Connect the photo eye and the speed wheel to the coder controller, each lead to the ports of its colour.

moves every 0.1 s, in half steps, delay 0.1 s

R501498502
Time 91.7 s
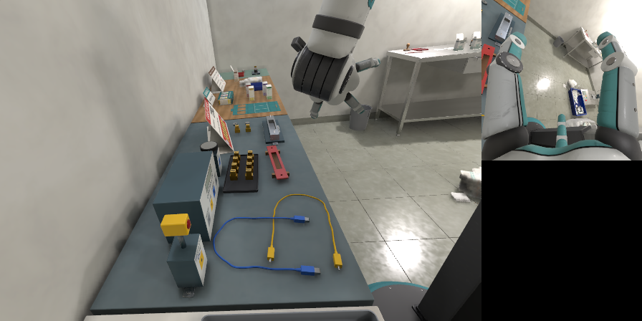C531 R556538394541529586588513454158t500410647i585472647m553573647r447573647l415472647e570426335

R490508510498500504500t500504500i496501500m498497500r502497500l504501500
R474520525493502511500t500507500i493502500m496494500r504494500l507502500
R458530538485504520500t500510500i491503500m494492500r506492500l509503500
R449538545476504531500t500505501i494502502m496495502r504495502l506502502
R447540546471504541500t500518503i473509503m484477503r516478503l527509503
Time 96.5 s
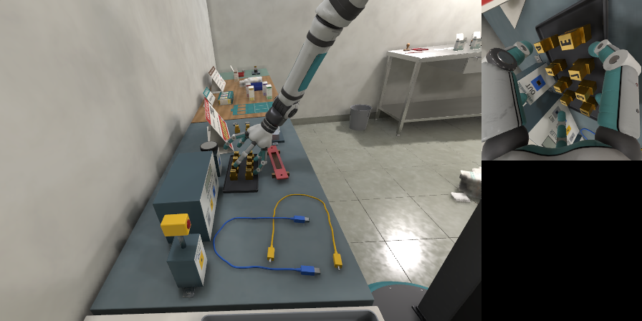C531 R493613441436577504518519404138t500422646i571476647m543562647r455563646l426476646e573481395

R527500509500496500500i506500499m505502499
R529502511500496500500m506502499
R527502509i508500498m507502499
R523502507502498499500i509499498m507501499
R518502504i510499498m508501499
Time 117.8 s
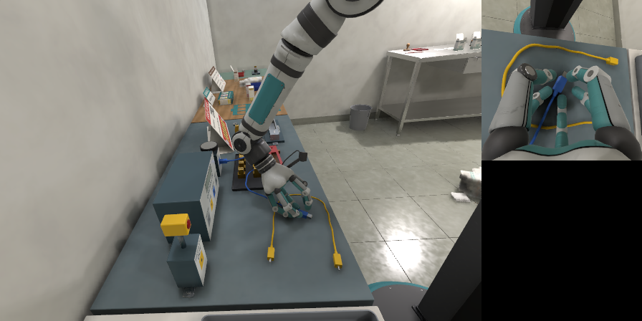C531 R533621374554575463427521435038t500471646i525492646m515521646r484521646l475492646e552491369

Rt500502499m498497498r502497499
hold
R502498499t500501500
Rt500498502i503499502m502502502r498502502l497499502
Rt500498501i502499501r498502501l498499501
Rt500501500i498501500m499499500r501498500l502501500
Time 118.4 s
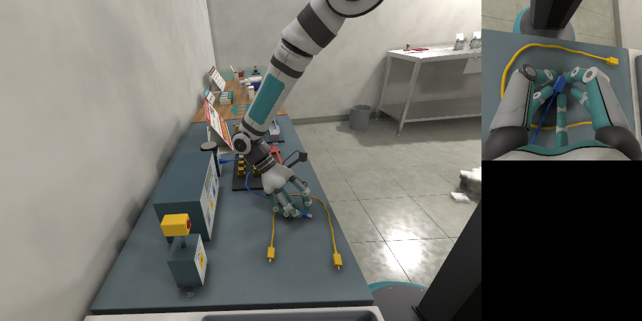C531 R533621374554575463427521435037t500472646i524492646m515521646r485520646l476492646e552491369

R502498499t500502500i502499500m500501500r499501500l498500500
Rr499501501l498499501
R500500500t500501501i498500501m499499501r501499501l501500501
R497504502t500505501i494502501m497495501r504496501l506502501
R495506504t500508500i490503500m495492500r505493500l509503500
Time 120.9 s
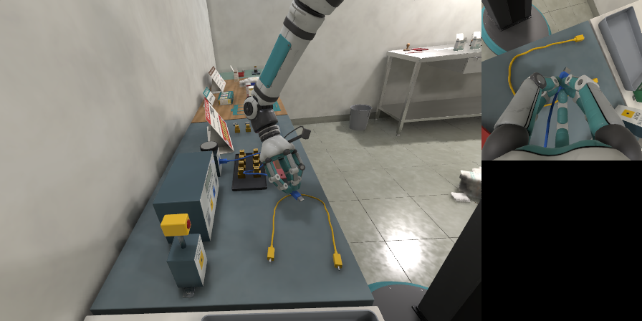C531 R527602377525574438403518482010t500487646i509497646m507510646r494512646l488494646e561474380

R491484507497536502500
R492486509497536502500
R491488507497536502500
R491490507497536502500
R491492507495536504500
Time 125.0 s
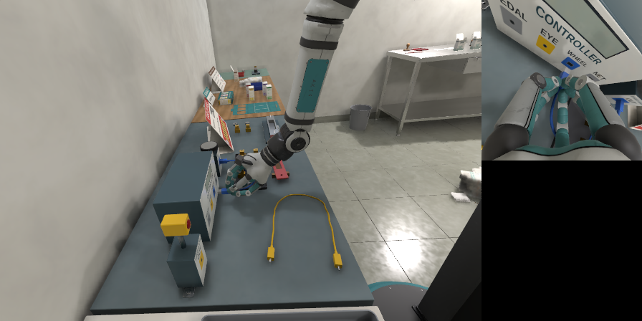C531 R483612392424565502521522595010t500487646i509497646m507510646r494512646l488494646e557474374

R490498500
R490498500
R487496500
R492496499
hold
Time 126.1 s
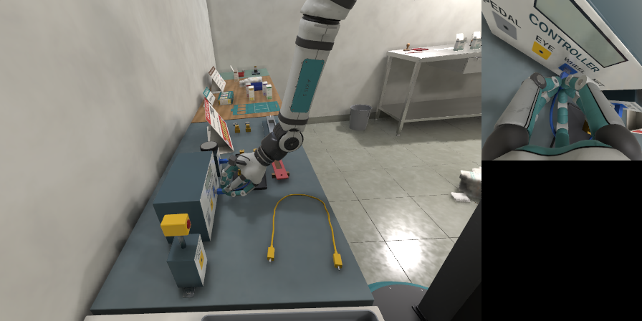C531 R480612392425566502522521595010t500487646i509497645m507510646r494512647l488494647e556474373

hold
R502498499
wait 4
Ri499500499m499497498r501496498l504503498
Rt500500501i501500500m500499500r499498499l501502499
R490492500t500499501i504499501m501501501r498499500l499502500
R477486500
R470486498
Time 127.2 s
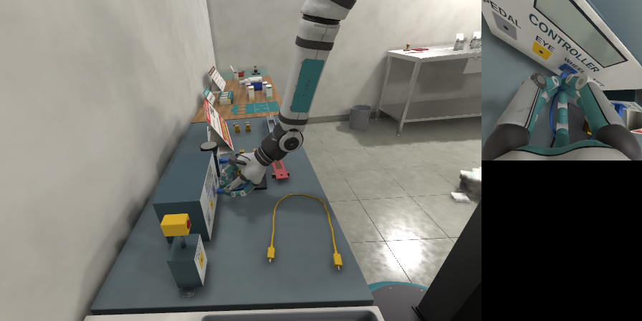C531 R479611392425566502522522595013t500486647i512496646m508511647r491513647l485495648e556474373

R468488498
R464488500501500504500r505495498l506501498
R459488499r507494497l509500497
R460492501r511492496l512500496
Rr513490494l515500494
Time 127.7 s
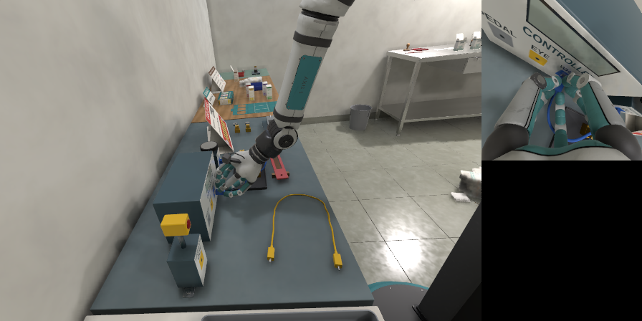C531 R476610392427568503523521595019t500486647i513496646m508511647r482517650l476497650e556473371

R463494501r515489493l517500493
Rr516488492l519500493
Rr518487491l520500492
R454486503r519486490l522500491
R445478505r520485489l523499490
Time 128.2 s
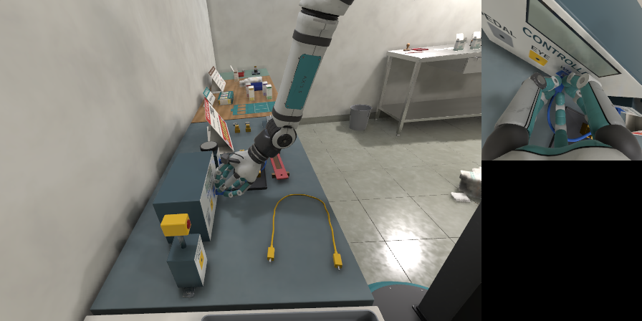C531 R476610392428569503524521595018t500486647i513496646m508511647r484517650l478497649e555473371

R442478504r522484488l525499489
R450484504r522482487l525499489
Rr523481486l527499488
Rr524480485l528499487
R454486503t500499500i501499500m501501500r525481484l529499486
R481494502t500495500i505498500m503504500r523483483l526498485
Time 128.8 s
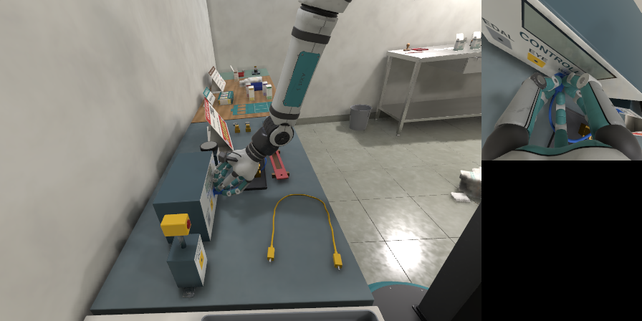C531 R475609392429570503524521595017t500486647i513496646m508511647r485517650l479496650e555472371

R513500500t500492500i508497500m505507500r521486483l522496485
R528482496t500490500i510497500m507509500r517490484l511498488
R533460487t500490500i511497501m507510500r507497489l487495502
R542454475500490503500t500489500i511497501m507510500r485515507l472498510
R547458463500478500500t500489500i511496500m507509500r477521512l471498509
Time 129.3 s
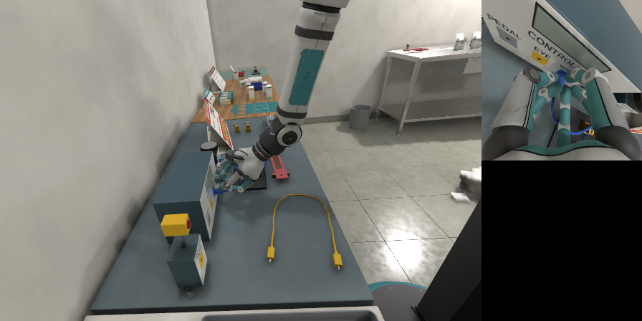C531 R480604390425566502521521595025t500473647i525492647m515521646r502508635l491490639e558465372

R542470460499470498500t500491500i510497500m506508500r479519510l479498505
R533482461499464498500r487512504l488498502
R527490466500462497500
R525494467502462499500
R524496469502462499500
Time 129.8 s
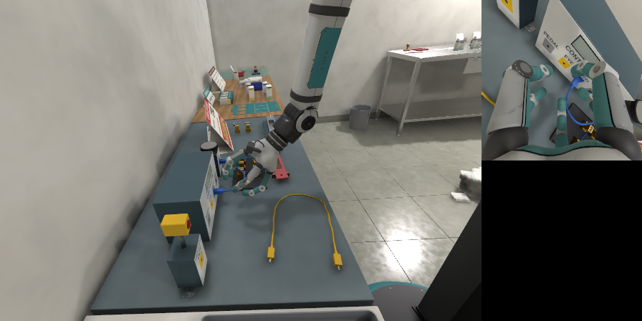C531 R490598380429567480492521597059t500463647i536489647m522530647r478530646l464488647e562459375

R522498470500462497500
R521496471500462497500
R521498471502462499500
R521498471502464499500
R521498471502464499500
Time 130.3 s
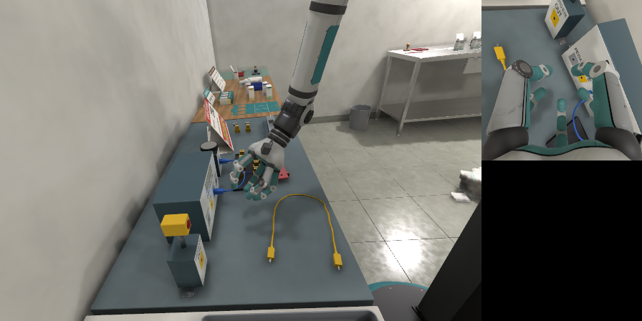C531 R496598371441569457459520589060t500462647i536489647m522531647r478530646l464488647e563460377

R518498471502462499500
R517500469500462497500
R518500471502464496500
R519502470503464498500
R518502468503464498500
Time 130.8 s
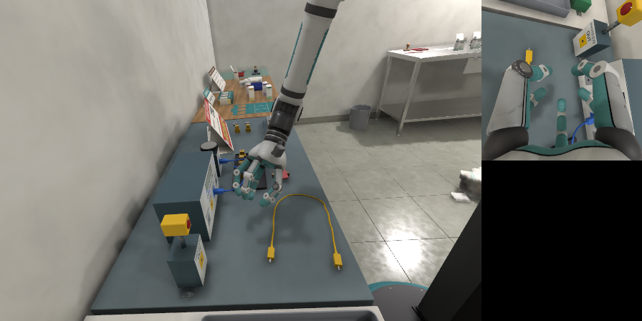C531 R501599363460571441431520570060t500462647i536489647m522531647r478530646l464488647e561462375

R518504465502462496500
R519508462502462496500
R521512458503464498500
R521520453502472499500
R522528450502480499500
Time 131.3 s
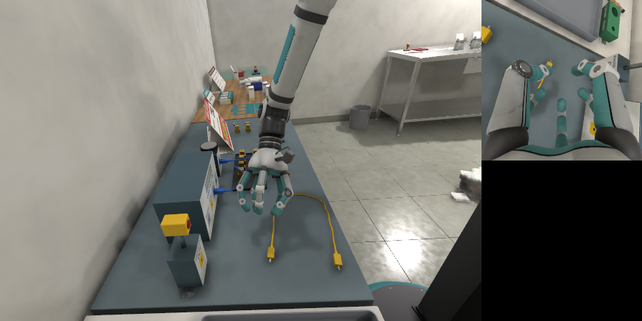C531 R507602353484573434412520543060t500462647i536489647m522531647r478530646l464488647e557466370

R518532461500490500500
R509528475
R504518489500500500500
hold
hold
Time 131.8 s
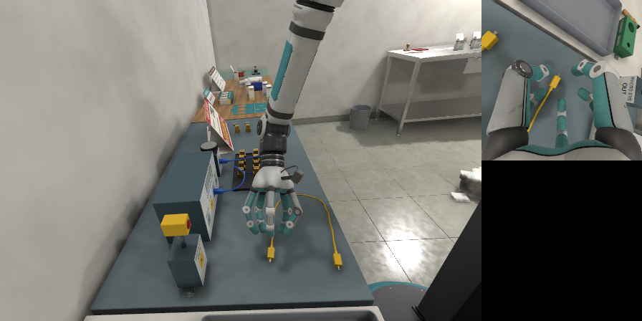C531 R509609345489573433410521537060t500462647i536489647m522531647r478530646l464488647e554470368

R502498499
R502500499t500502500i498500500m499499500r501499500l502501500
R501512494500502500500t500506500i495501500m497496500r503497500l505502500
R498528491i492502500m495493500r505494500l508503500
R500540490500502500500t500506500i495502500m494492500r506492500l505502500
R498542491500504500500t500506500i494502500m497496500r503496500l505502500
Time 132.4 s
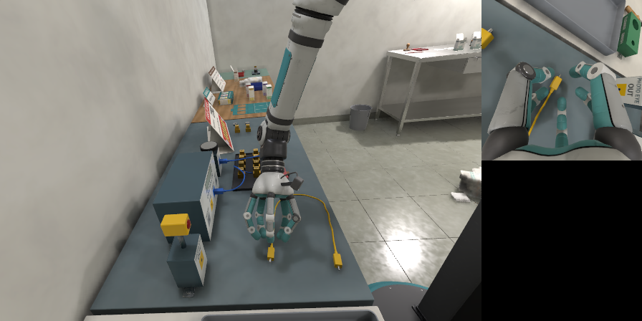C531 R509614344488573433410521539046t500469647i530490647m518525647r482525647l470491647e553475368

R499536493i495502500m498497500r503496500l505501500
R502526496t500504498i494502498m497496498r502496498l506502498
R502512499t500501500i498501500m499499500r500499500l501500500
Rr500500501l501500500
R502498499l499500501
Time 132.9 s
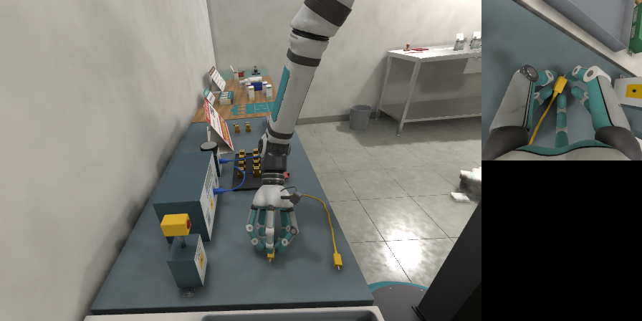C531 R509620343487573433411521540037t500473647i525492647m516522646r485521646l475492646e552480367

hold
Rt500502500i498500500m499499500r500499500l501500500
R502504503t500506500i495502500m497496500r502496500l504501500
R503508508t500509500i492503500m495493500r504494500l507502500
R503506508t500510499i490503499m494492500r505492500l509504500
R502504503t500506500i494502500m494491500r505492501l509504501
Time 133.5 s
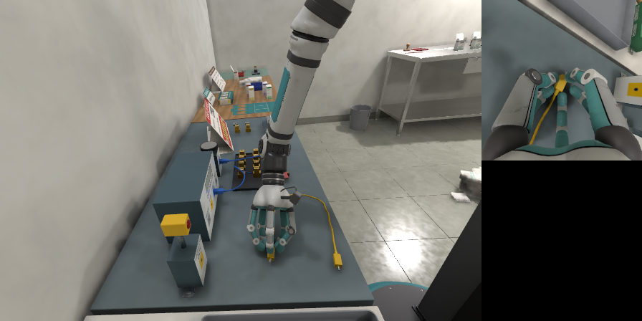C531 R509622344487573433411521540022t500482647i518494647m512516647r490515646l483493646e552482368

Rt500505500i494502500m497495500r502496501l504502501
R502500499t500501500i498500499m499498499r500499499l500501499
R502500499t500505498i493502497m497495497r502494497l505503497
hold
R502496499m497496498
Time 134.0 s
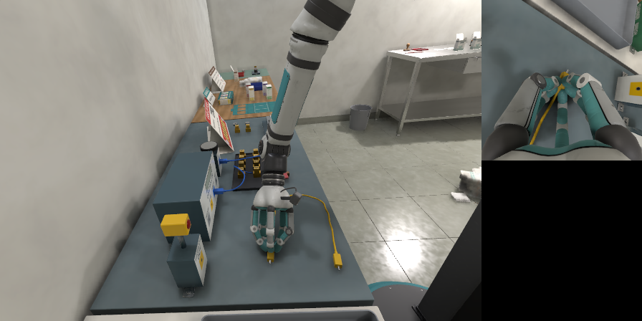C531 R509622344487573433411521540010t500487646i511496646m508510646r493512647l487494646e552482368

R502492499
R503480500
R502464503
R500450510500506500500
R498442520498514501500
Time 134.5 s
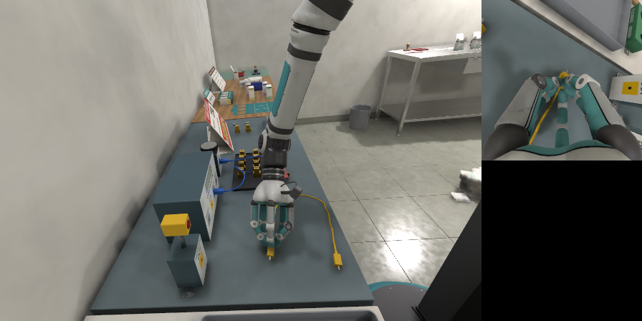C531 R509615345486573433411521541009t500488646i511496645m507509646r493512647l488494647e553475369

R498448527498524501500
R499462528497532502500
R498474527497536502500
R497480528497536502500
R497486528497536502500
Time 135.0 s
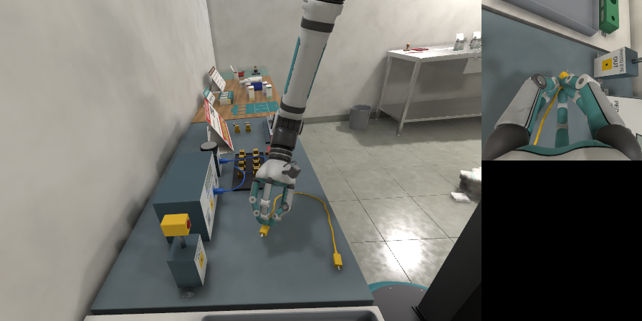C531 R507606353466571439427521565009t500488646i511496645m507509646r493512647l488494647e559465373

R496490531497538502500
R497492528497538502500
R495494527497538502500
R495496527497536502500
R495498527497536502500
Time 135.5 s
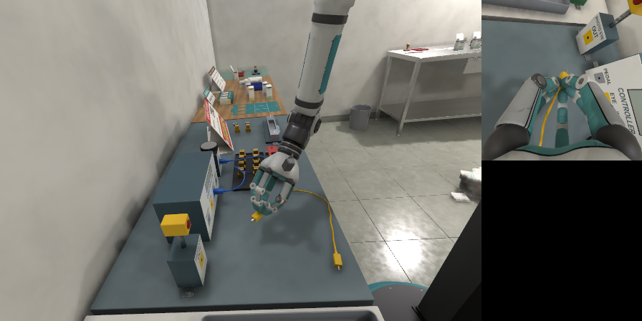C531 R505604361445569452453522586009t500488646i511496645m507509646r493512647l488494647e562463376

R493500526497538502500
R493502526498538501500
R491504525500536503500
R489504524500536503500
R486506524500538503500
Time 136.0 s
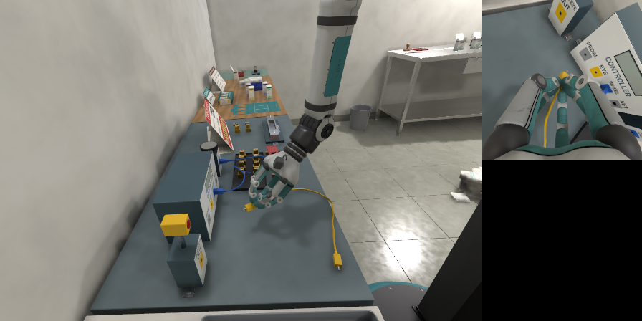C531 R501605369431567473485523596009t500488646i511496645m507509646r493512647l488494647e561463376

R483508524500538503500
R477512523500538503500
R469516522500536503500
R458520518500528503500
R450520514501520502500
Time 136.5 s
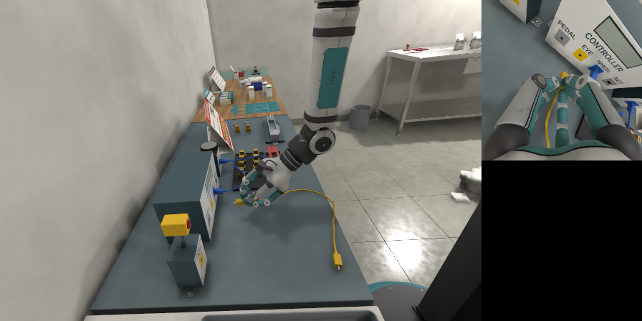C531 R493609376424565496516524596009t500488646i511496645m507509646r493512647l488494647e556468370

R453514509501510502500
R461506502501504502500
R480500500
hold
hold
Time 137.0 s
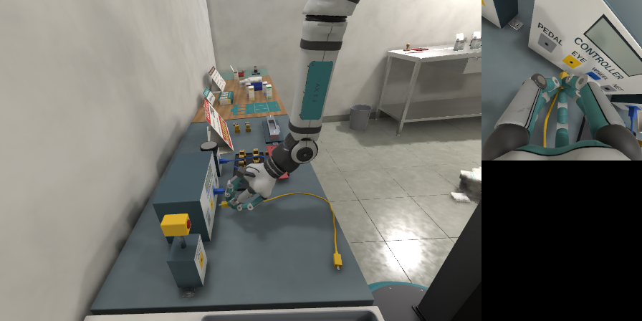C531 R485612377424565500521524595009t500488646i511496645m507509646r493512647l488494647e553472367

R502498499
hold
R494498499
R488496501
R487494500500502500500
R487494500
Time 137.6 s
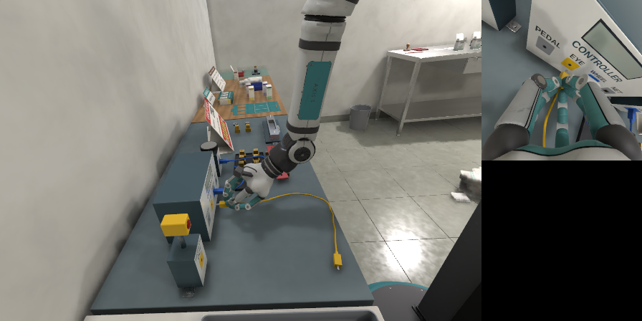C531 R482611378424565501521524595009t500488646i511496645m507509646r493512647l488494647e553472366

R487496500502502499500
R489498499
R488498497500500500500
R487496500
hold
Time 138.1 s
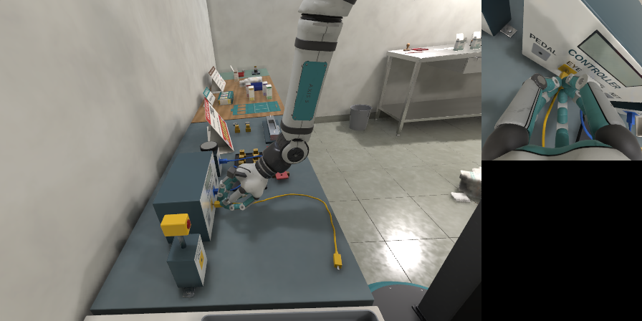C531 R479611377424565502522523595009t500488646i511496645m507509646r493512647l487494647e552472365

R494496499
hold
hold
R502498499500500500500
hold
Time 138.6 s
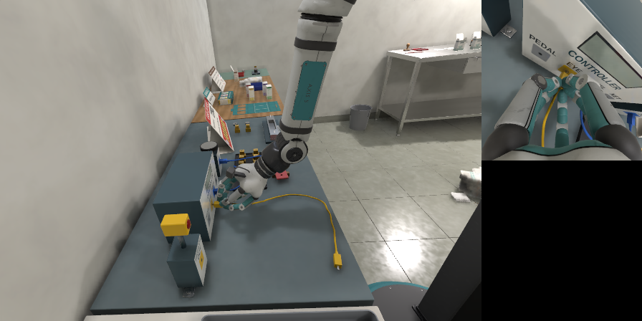C531 R479611377425566502522523595009t500488646i511496645m506509645r493512647l487494647e552472364

hold
hold
R502498499
hold
hold
hold
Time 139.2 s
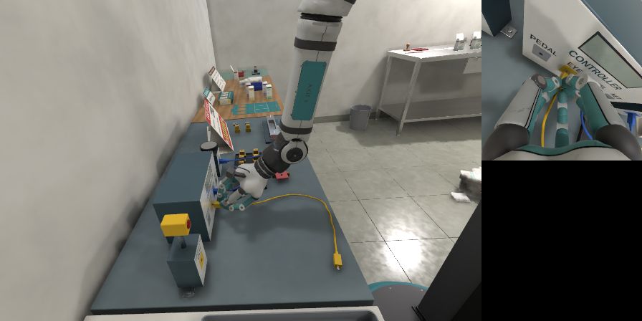C531 R479611377425566502522523595009t500488646i511496645m506509646r493512647l487494647e552472364

hold
Rm499498499
Rt500500499i500501500m500499500r501497499l502503499
R496494501t500499501i502500501m501501501r499499500l500502500
R481488502t500498501i503499501m502502501l499502500
R471484502500500503500
R468484502r502497498l502502499
R466486502r505496497l506501498
R460486501r508494496l509500496
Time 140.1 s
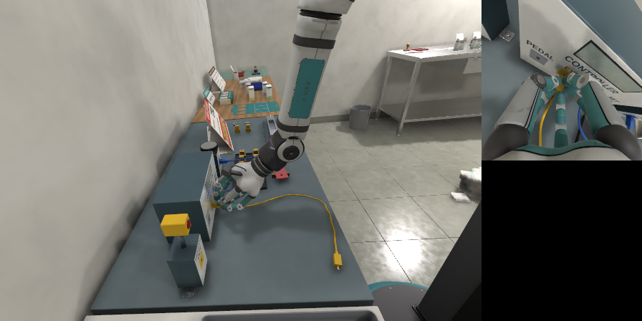C531 R476610377425567501523523595018t500486647i514496646m508511647r484516650l479496649e552471363

R458488502r511492495l512500495
Rr512491494l514500495
Rr515489493l516500494
Rr516488492l518500493
Rr517487491l519499493
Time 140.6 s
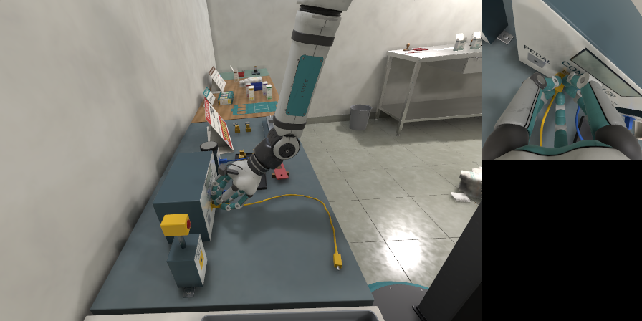C531 R475609377427568501523523594019t500486647i514496646m508511647r484517650l478497649e552471363

R480494500t500496500i503499500m502503500r516490491l516498492
R504498502t500493500i507498500m504506500r514492491l513496492
R524490501t500490500i509497500m506508500r510496491l507495492
R536468497t500489500i511496500m507509500r504500493l498495495
R553456487500496503500t500489500i511496500m507510500r491510501l484496503
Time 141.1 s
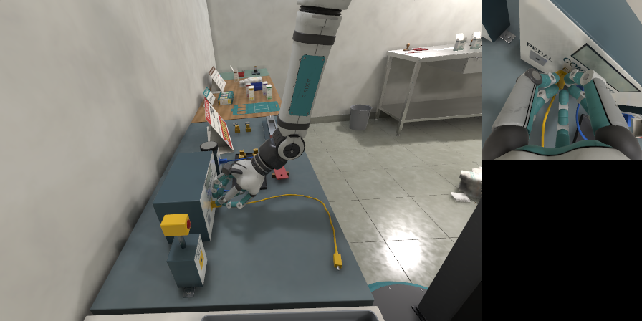C531 R479607377425566501522523595025t500476647i522493646m514519646r496513640l488492641e553468364

R570454476498490501500t500489499i512496500m507510500r485515505l480497505
R578462470499480498500t500490500i511497501m507509501r485515506l481498505
R573474470499470496500m504506500r490510503
R566486471500464497500i504499500
R559492474500462497500
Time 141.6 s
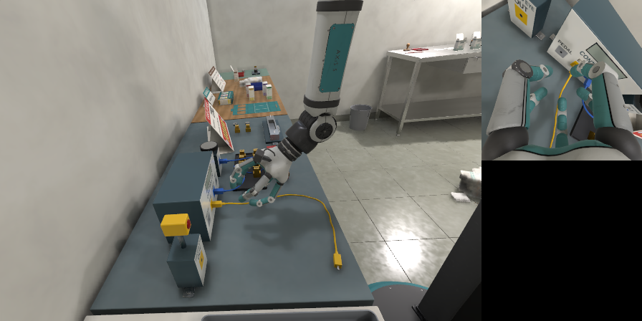C531 R498598369427567486502523597058t500462647i536489647m522530647r479530646l465488647e560456369

R553494474500462497500
R550494476500462497500
R548496477503462498500
R547498479503464498500
R546498477502464499500
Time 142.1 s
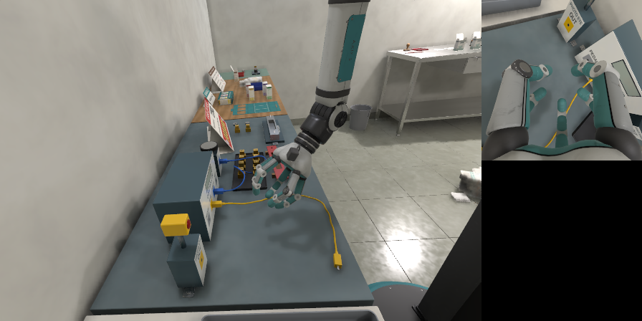C531 R512597362437569463469522593059t500462647i536488646m522530646r478531646l464488647e565454375

R546498477502462499500
R546498477503462498500
R544500478503462498500
R544500475502464499500
R546502474502464499500
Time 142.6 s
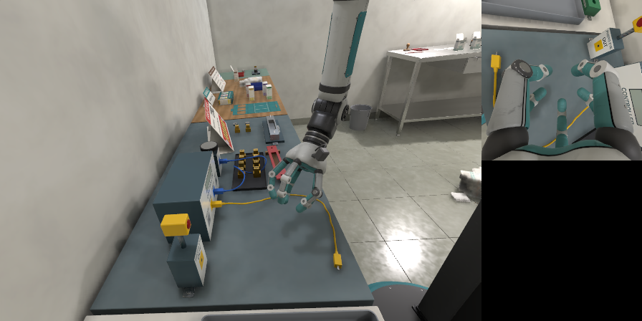C531 R524598355454571446439520577059t500462647i536488646m522531646r478531646l464488647e568453378

R547504473503462498500
R547504473503462498500
R551506468503464498500
R559512462503464498500
R561520457502470496500
